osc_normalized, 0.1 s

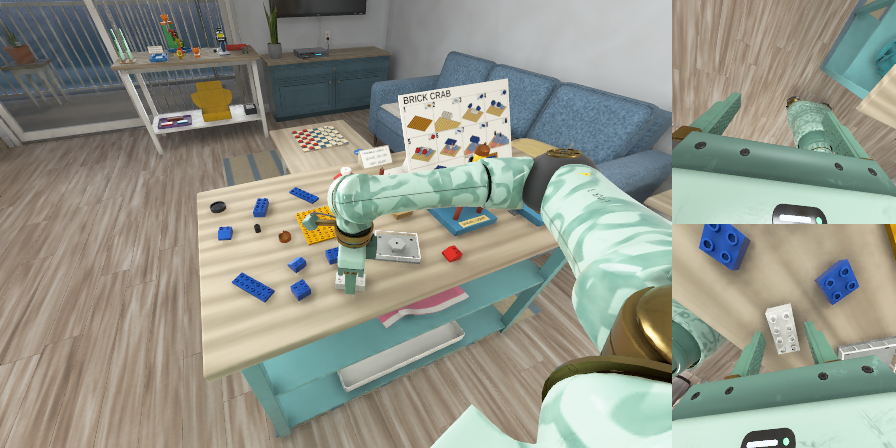R 458 -272 809, 1 -1 -100, 77 -64 1, 54. L 534 382 1063, 0 0 -100, 0 -100 0, 110. Base. Camera 179 -47 1280, 62 -41 -67, -56 -83 0

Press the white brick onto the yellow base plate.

[0.002, 0.001, -0.013, 0.000, 0.004, -0.001, 0.67, 0.000, 0.000, 0.000, 0.000, 0.000, 0.000, -1.00, 0.000, 0.000, 0.000]
